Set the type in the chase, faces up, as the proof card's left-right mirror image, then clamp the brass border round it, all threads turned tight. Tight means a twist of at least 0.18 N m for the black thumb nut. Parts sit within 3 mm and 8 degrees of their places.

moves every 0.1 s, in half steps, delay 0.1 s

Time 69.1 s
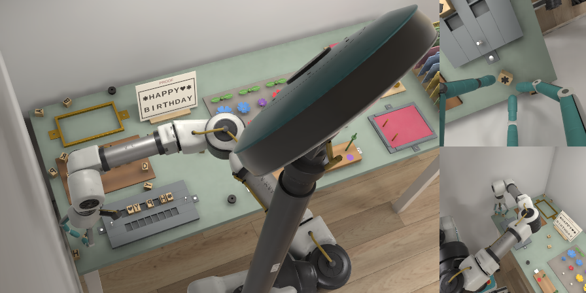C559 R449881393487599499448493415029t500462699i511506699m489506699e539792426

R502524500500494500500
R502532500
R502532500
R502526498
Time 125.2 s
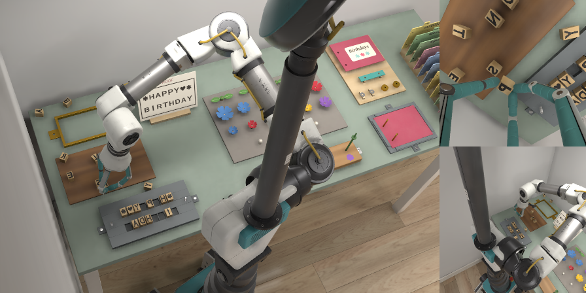C559 R468876426481598491552503415016t500469701i507503700m495503700e541768489

R633502447500528500500
R620508453500522498500
R587518466500514498500
R550526478500508498500e492490487
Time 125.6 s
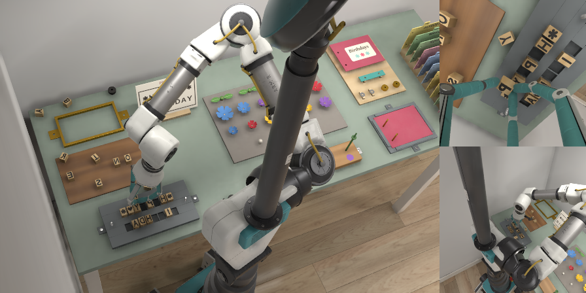C559 R488877419479598494540503409016t500469701i507503700m495503700e544759486

R523522489
hold
hold
R500500498
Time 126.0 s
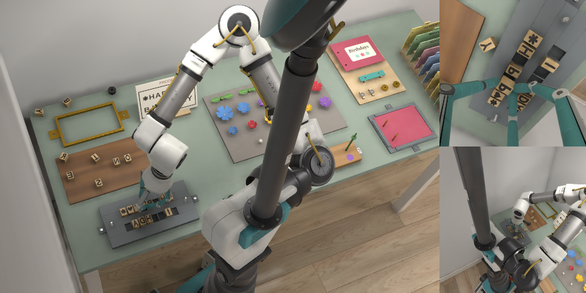C559 R491880418480598494539502408016t500469701i507503700m495503700e543759485

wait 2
R500508496504496498500
R500518496506492495500
R500524496506492495500
R498522496
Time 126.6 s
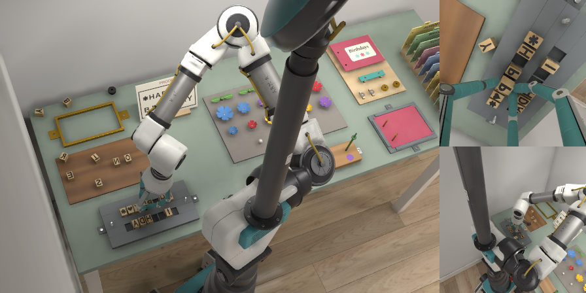C559 R491882418481598495541503409016t500469701i507503700m495503700e540760484

R500518498502498500500
R500516498
R500514496
R500514496
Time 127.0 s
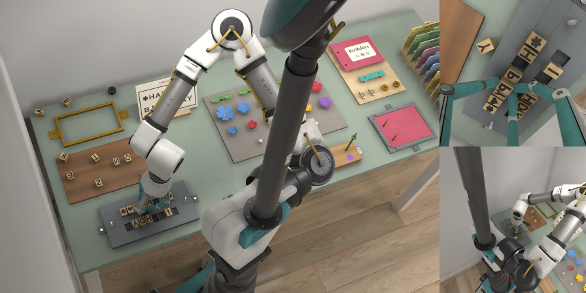C559 R491885418482598496543504410016t500469701i507503700m495503700e539761483

hold
hold
hold
hold
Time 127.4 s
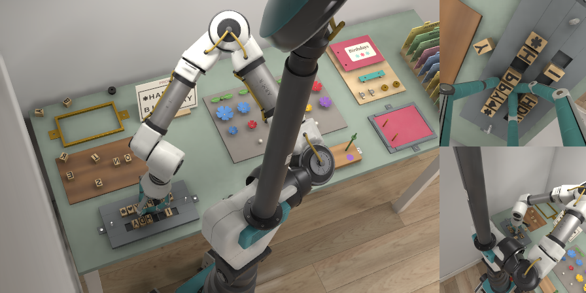C559 R491887418482598496543504410016t500469701i507503700m495503700e538762483

Rt500495500i502501499m498501499
hold
Rt500495500i503501500
Rt500495500i504502501m496502501
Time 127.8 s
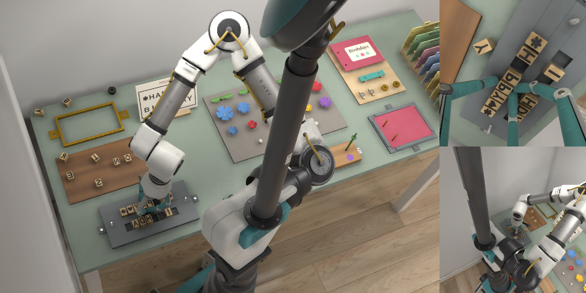C559 R491887418482598496543504410021t500465701i508504699m494504699e538762483

Ri502502501m496503501
Rt500496500i502502501
Rt500498499i502502501
Ri503503501m499500500
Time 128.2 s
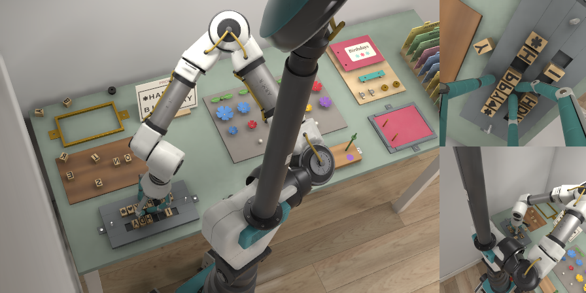C559 R491887418482598496543504410030t500459701i510505700m490507700e538762483

Ri504503501
hold
Ri504502501
Ri503501501
Ri502500501
Ri501499501
R500484500i500499501
R496458502500504500500i500498500
R482436518500508500500i499499500
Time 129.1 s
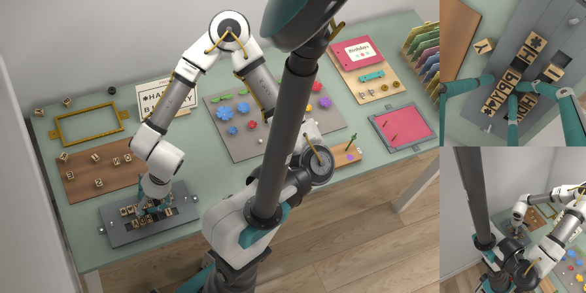C559 R491886418482598496542504410031t500459700i511505701m489506700e539761483

R461426545502516500500t500501500i500501499
R437438571502522498500t500502499e545490527
R422456591502526498500e533506527
R414476600500530498500m499500500e521516524
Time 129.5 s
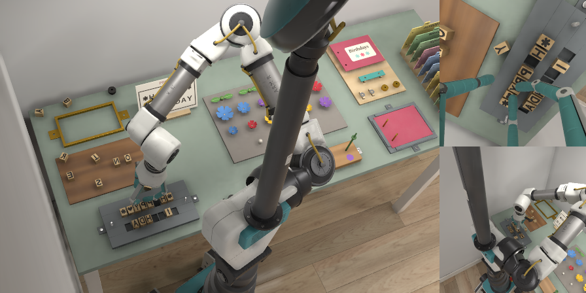C559 R484875426482598498534505406030t500461700i511506700m489506700e546759487

R413488604502534498500t500501500i500501500
R411494604502538500500
R411498604502540500500
R411498604502542500500
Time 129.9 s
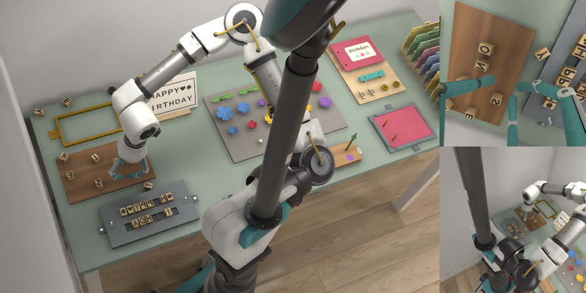C559 R470873443483599502516504401030t500462699i511507700m488506700e546762489

R411498604502542500500
R411498604504544502500
R411498604504544502500
R411498604504544504500
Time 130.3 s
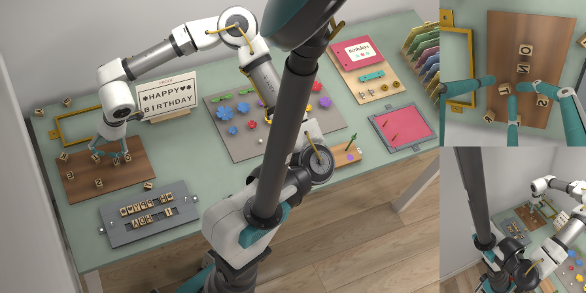C559 R456873461485599506492505400030t500462699i511507700m488506700e542767489

R411498602504542504500
R411498604504540504500
R411498604504538504500
R411500604505538506500
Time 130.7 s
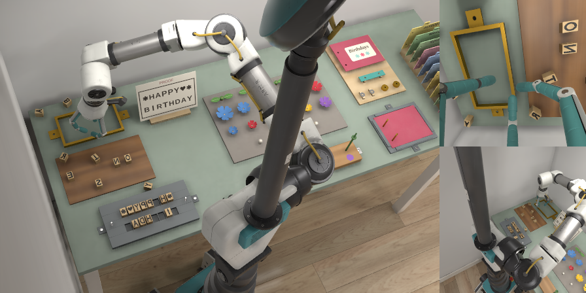C559 R442873479486598511468506405030t500462699i511507700m488506700e534774486

R411500604505536506500
R415508602505532506500
R418516596503526506500
R432530580502520504500
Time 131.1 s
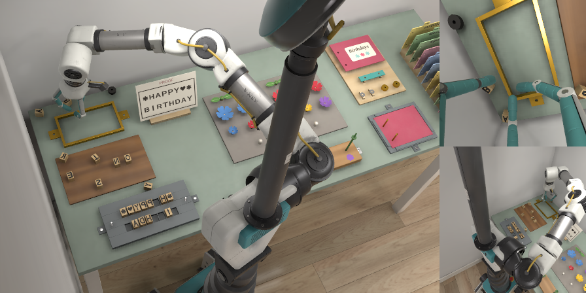C559 R427874497487598515450507413030t500462699i511507700m488506700e523786480

R454540555502516504500
R475538529
R489524511
hold
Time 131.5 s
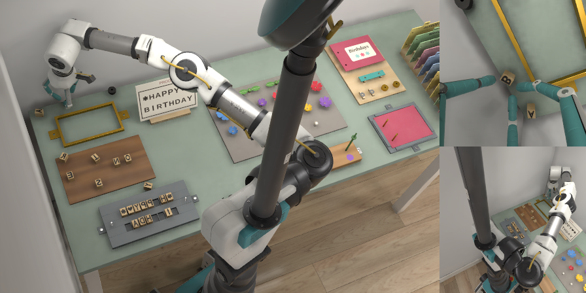C559 R420880506487598516443506418030t500462699i511507700m488506700e516797474

hold
hold
hold
hold
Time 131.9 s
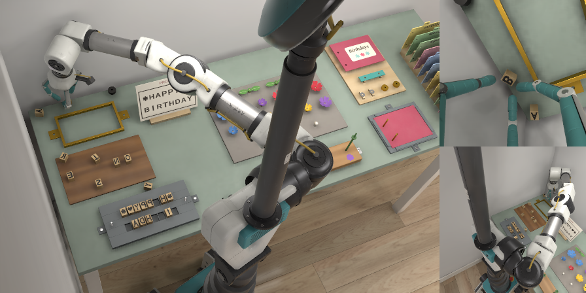C559 R419881507487598517443507418030t500462699i511507700m488506700e516797474

hold
R504498498
hold
R504496498
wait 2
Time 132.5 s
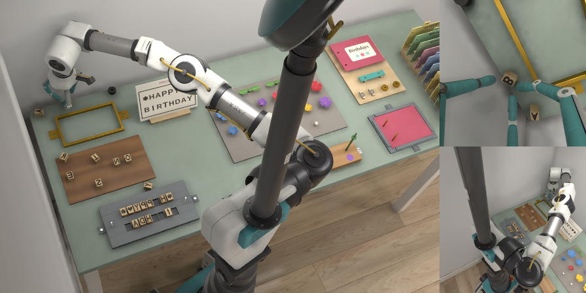C559 R420881507487598517443507418030t500462699i511507700m488506700e517797475

R502498496
hold
R502500496
R501512494
R499526494502502500500
R499534494
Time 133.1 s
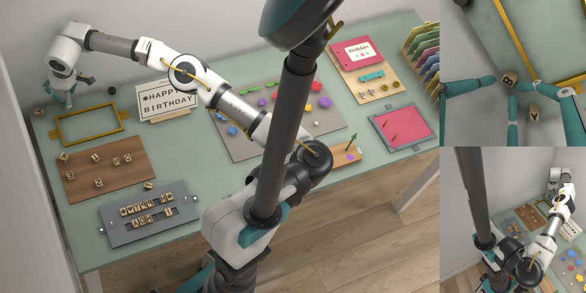C559 R420883507487598517443507418030t500462699i511507700m488506700e516798475

R500534496
R500526496
R502520496
hold
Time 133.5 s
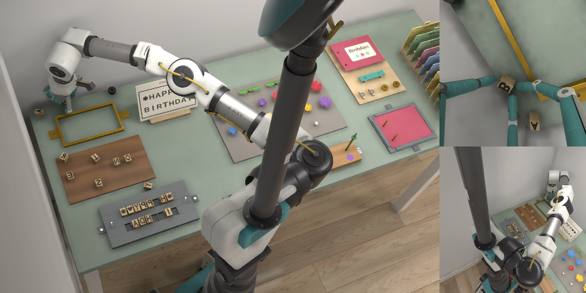C559 R419888507487597518442507419030t500462699i511507700m488506700e516801474

hold
hold
hold
Rt500502501i498498501m503499501
hold
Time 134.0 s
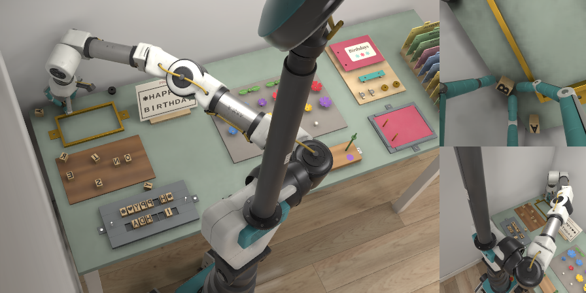C559 R419888506487597518442507419029t500463700i511506700m489506700e516801474

Rt500503501i497498500m503498500
Rt500504500i496498499m504497499
Rt500505500m503498499
Rt500505500
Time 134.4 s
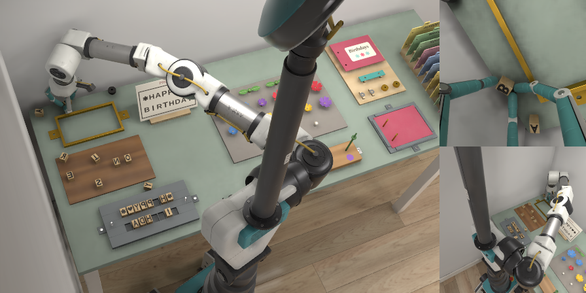C559 R419888506487597518442507419019t500468700i507504700m493504700e516801474

Rt500505500
Rt500505500i499499500m501499500
Ri498498500m502498500
Ri497497499m503497499
Ri497496498m503496498
Ri497495498m503495498
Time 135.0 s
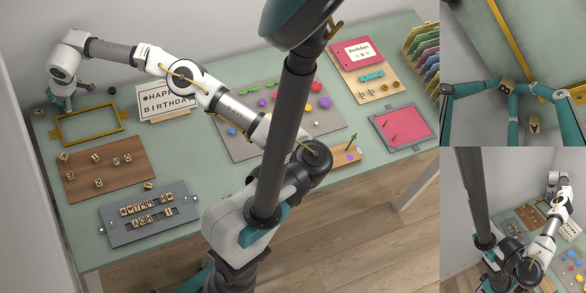C559 R420888506487597518442507419016t500470701i506504700m494504700e516801474

Ri497495498
hold
R504484496500496498500
R507458491500488496500
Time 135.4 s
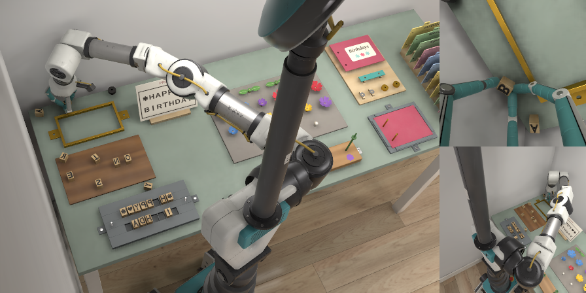C559 R420888506487598518443507418016t500469701i506503699m494503700e516801474

R524436477501470492500
R549430452504448485500
R573444432506426481500
R586462420506412477500
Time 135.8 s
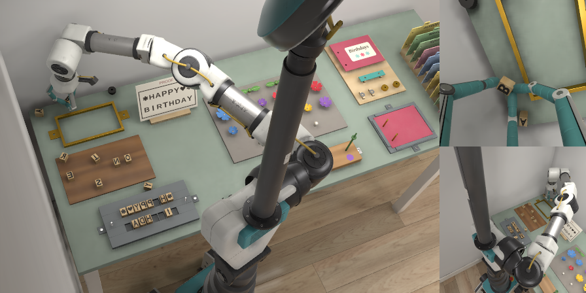C559 R426879501489598517464512407016t500469701i506503699m494503700e521790479

R586480420503406475500
R582490423503404475500
R576496425501404476500
R573496430501402476500
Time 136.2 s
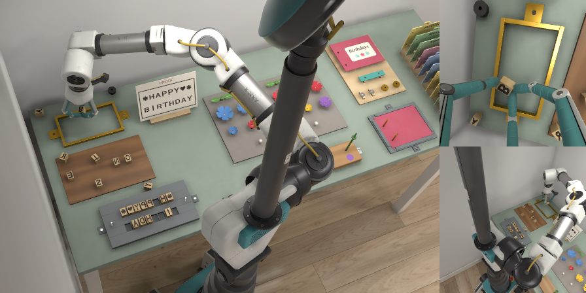C559 R439876488493599515518516403016t500469701i506503699m494503700e530780485

R569498432499402476500
R567496436498402478500
R566498438496404478500
R564496439496404478500
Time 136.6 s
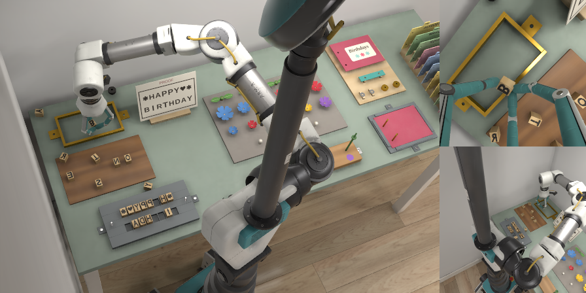C559 R451876477498599512568510427016t500469701i506503699m494503700e535778489

R562498439496402480500
R560498439494402481500
R562498441492402481500
R562498441492402481500
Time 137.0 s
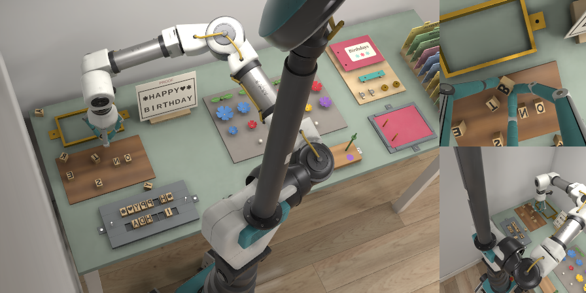C559 R461876468503600509597499474016t500469701i506503699m494503700e538778491

R562498443490402481500
R560498441488402483500
R562498441486402483500
R562498441486402485500e511508511
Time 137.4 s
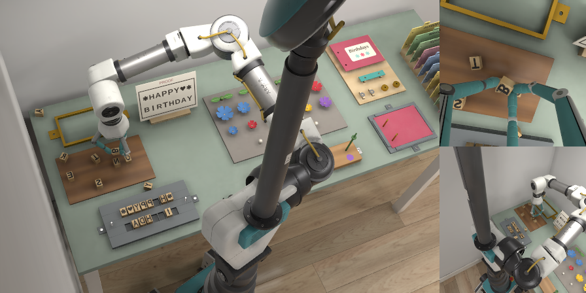C559 R471876458508599507595490529016t500469701i506503699m494503700e541779493

R564498439486402485500e507508507
R563498437484404486500e509510509
R565498434482404486500e509516511
R567498434480404486500e503520508
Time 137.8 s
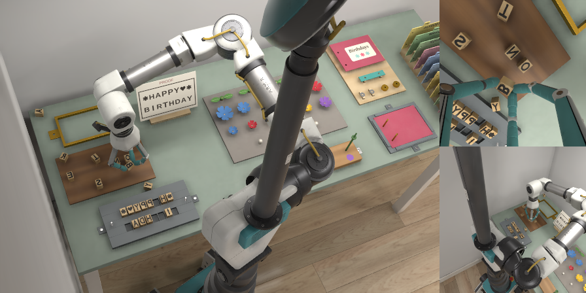C559 R482876448513599504565488575016t500469701i506503699m494503700e542780495

R571498434480402486500
R575498429481402488500
R580498423479404488500
R588500418477404488500
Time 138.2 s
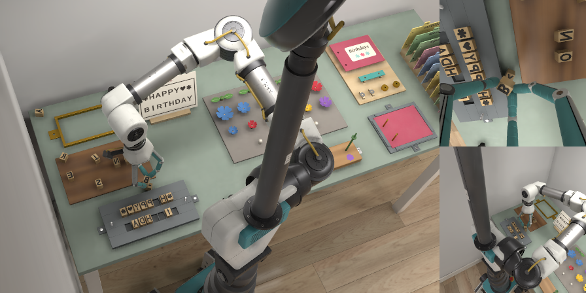C559 R494876437518598502515495599016t500469701i506503699m494503700e543783496

R587502416477412490500
R586504420479422492500e490524497
R567512436485442494500
R544522459489464495500
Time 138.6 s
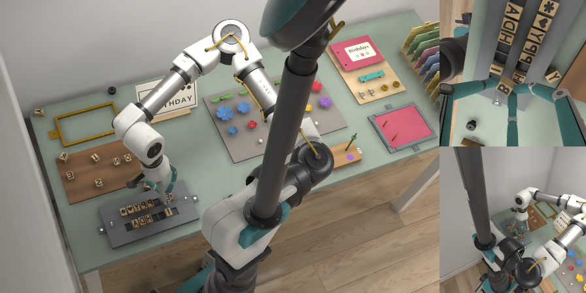C559 R508877424522598500469507595016t500469701i506503699m494503700e541787495

R522524477
R507518491
hold
hold
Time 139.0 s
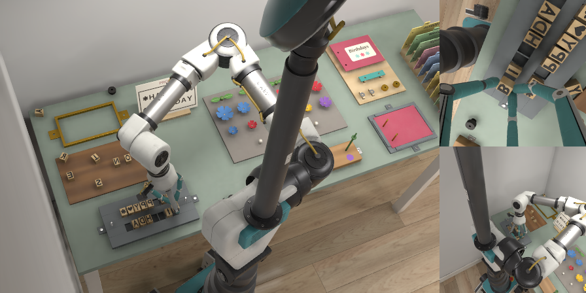C559 R511880422523597499463510592016t500469701i506503699m494503700e540790495

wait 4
R498498496
hold
hold
hold
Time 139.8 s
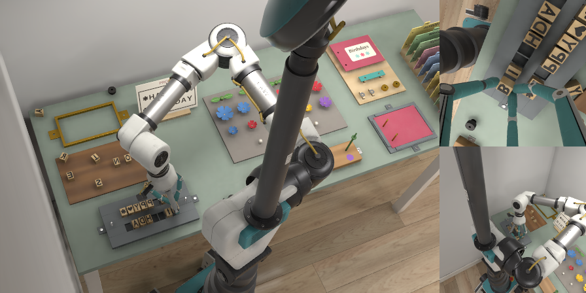C559 R511880422523597499463510592016t500469701i506503699m494503700e540790495

R500500498
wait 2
R502510498
R502518498498498500500
R502524498
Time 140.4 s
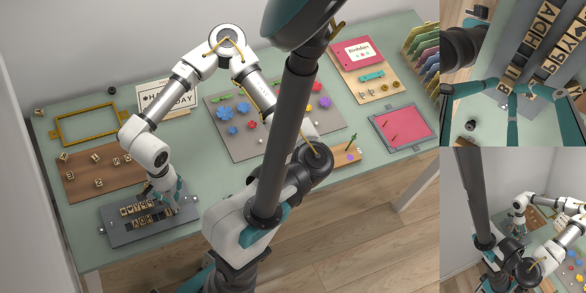C559 R511882422523597499463510592016t500469701i506503699m494503700e540791495

R502522498
R500518498
R500516498
R500512498
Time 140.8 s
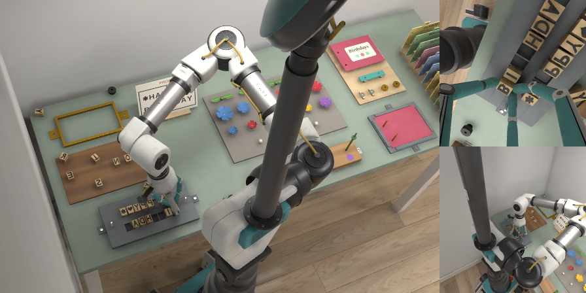C559 R511885422523597498462511592016t500469701i506503699m494503700e540793496

R500508498
R500504498500500502500
hold
hold
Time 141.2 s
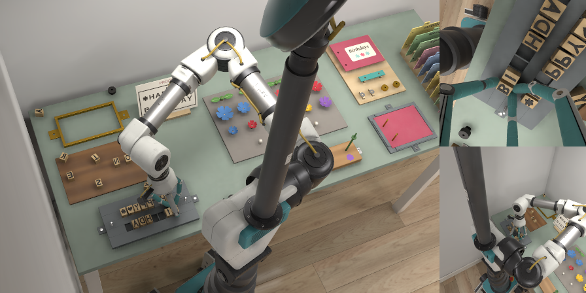C559 R511886422523597498462511592016t500469701i506503699m494503700e540794496

hold
Rt500495500i502501499m498501499
hold
Rt500495500
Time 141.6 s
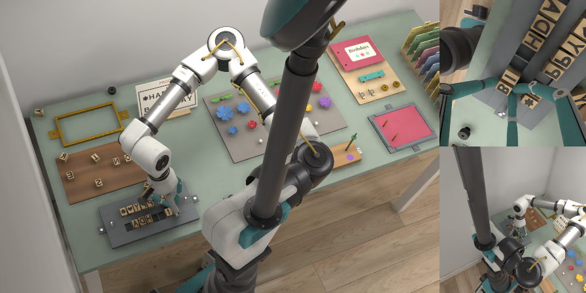C559 R511887422522597498462511592020t500465701i507503698m493503699e540794496

Rt500497499i504503500m496503500
Ri504503501m496503501
Rt500498499
Rt500499499
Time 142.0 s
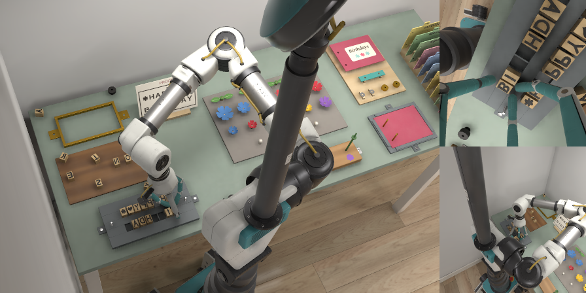C559 R511886422522597498462510592030t500461700i511506699m489506699e540794496

R500498496
hold
Rt500501500
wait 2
R494474501502502500500
R485450506502504502500
R454440519502510504500
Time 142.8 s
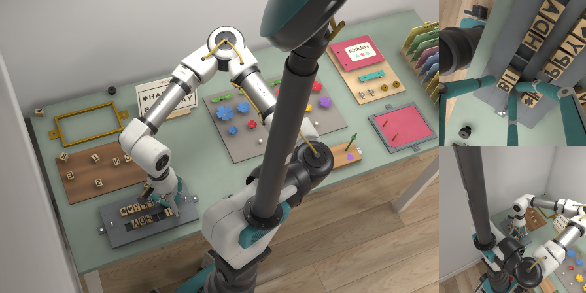C559 R510883422522598498463510592029t500462700i511506699m489506699e540792496

R423448535503514508500e510466501
R395464548503520510500
R383478553503524512500
R379490556504528514500
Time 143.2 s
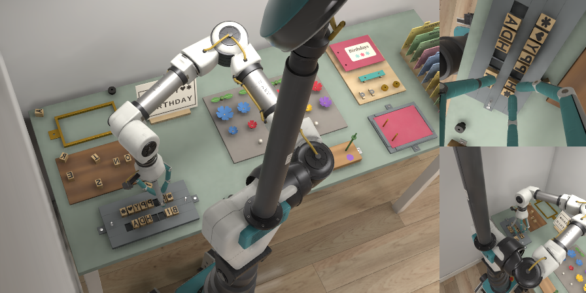C559 R495877429518598498471507596029t500462700i511506699m489506699e541788495

R379496556504532516500
R379498556504534518500
R379498556504534518500
R380498558502534518500e483502488
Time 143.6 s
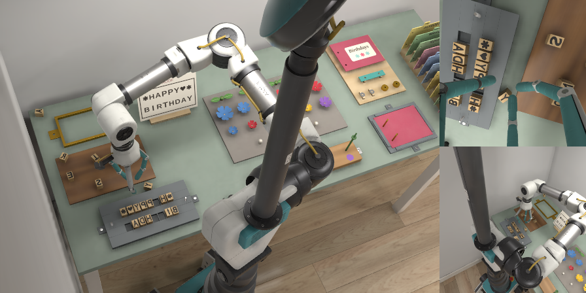C559 R475876439509600497489504599029t500462700i511506699m489506699e538789494

R380498558502534518500e480504486
R379498556500534518500
R379498556500534518500
R379500556500532516500
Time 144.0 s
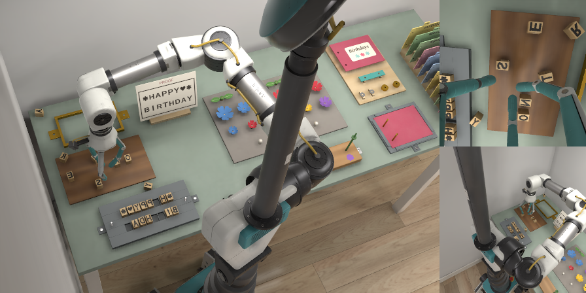C559 R455876448499600496508504600029t500462700i511506699m489506699e534790491

R381500555500530516500
R383500553500526514500
R391502550499522512500
R414512540499514508500
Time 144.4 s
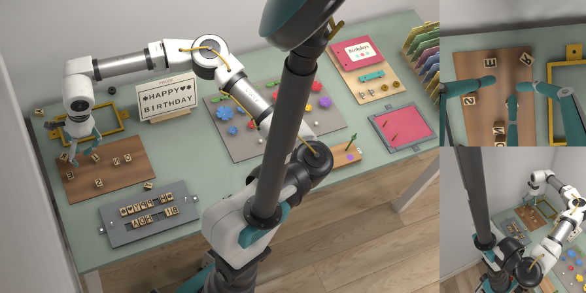C559 R435877458491600496523506597029t500462700i511506699m489506699e527794486

R439518527501510506500
R465516514
hold
hold
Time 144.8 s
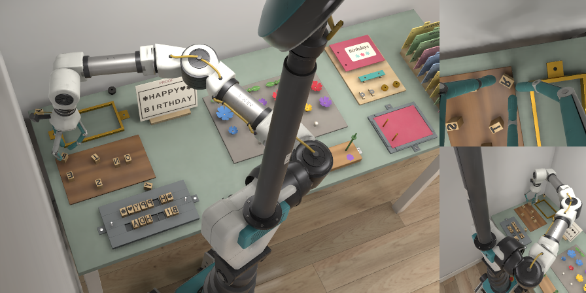C559 R427880462489599496527507596029t500462700i511506699m489506699e522798482

R500498498500500502500
hold
hold
R502510498
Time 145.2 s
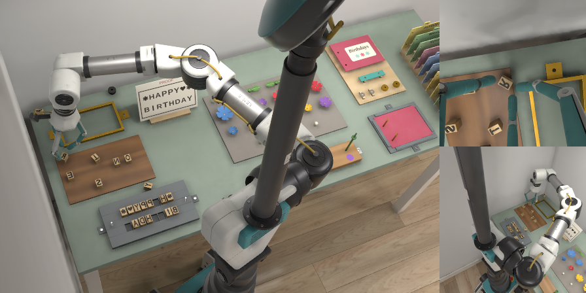C559 R427879462488599496527507596029t500462700i511506699m489506699e523798482

R502524496
R502534496500498502500
R500534496
R500526498
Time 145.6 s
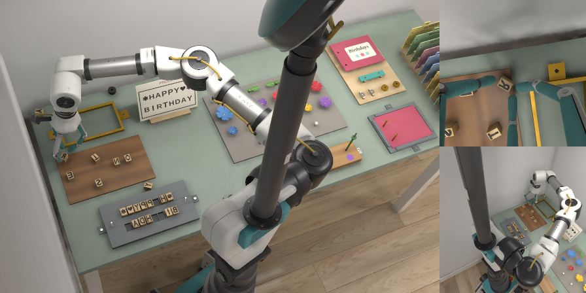C559 R427884462488599496527507596029t500462700i511506699m489506699e523800482

R500518498500500500500
R500510498
hold
hold
